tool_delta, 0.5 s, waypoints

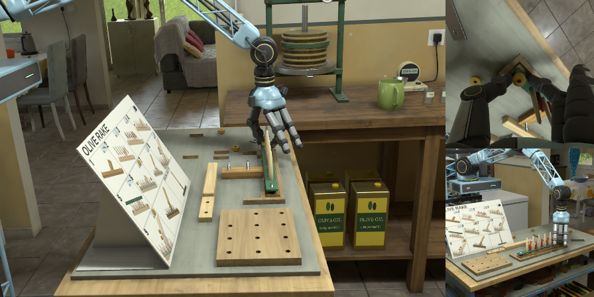R 113 494 1422, 1 100 0, 66 0 -75, 29, tips 0 -26 176, 30 107 171, 0 27 178, -30 110 168. Base. Camera 565, -2 34 94, 100 5 0

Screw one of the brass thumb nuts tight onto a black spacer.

R498501500500500460495t500501499i500503497m500496499r500500500 B500500500
